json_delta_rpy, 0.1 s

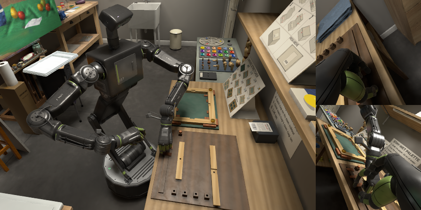R 384 -222 151, 8 50 -86, 14 85 51, 36, tips 15 22 124, 24 72 125, 6 72 125, -10 40 66, -22 39 59. L 453 -115 26, 0 0 -100, -52 85 0, 18, tips 15 -24 124, 15 -70 125, 6 -44 74, -10 -40 66, -22 -39 60. Base. Camera 933 -697 926, -52 60 -61, 77 64 -3

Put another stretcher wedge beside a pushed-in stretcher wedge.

{"left": {"position": {"x": 0.1, "y": -0.2, "z": 4.0}}}
